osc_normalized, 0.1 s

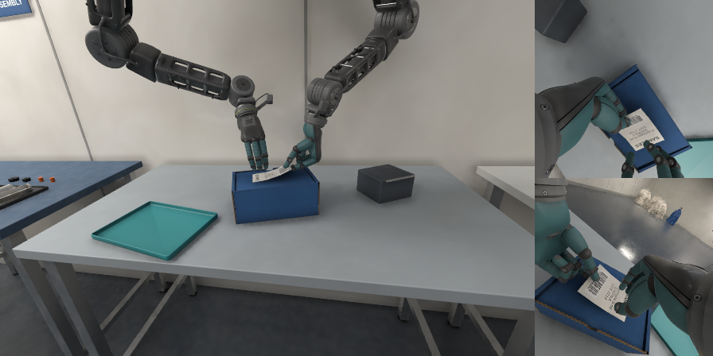R 4 -13 141, 2 13 -99, 99 -11 0, 26, tips 15 26 124, 21 68 125, 4 67 125, -12 68 122. L 27 58 125, -10 -83 -54, -7 -54 84, 0, tips 15 -40 123, 17 -50 125, 7 -45 63, -11 -43 56. Base. Camera 672 -141 366, -91 19 -37, 23 97 -6

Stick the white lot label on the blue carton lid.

[0.002, 0.022, -0.029, 0.000, 0.000, 0.000, 0.46, 0.000, 0.000, 0.000, 0.000, 0.000, 0.000, 0.000, 0.000, 0.000, 0.000, 0.000, 0.000, 0.000, 0.000, 0.000, 0.000, 0.000, 0.000, 1.00, 0.000, 0.000, 0.000, 0.000, 0.000, 0.000, 0.000, 0.000, 0.000, 0.000, 0.000, 0.000, 0.000, 0.000, 0.000]
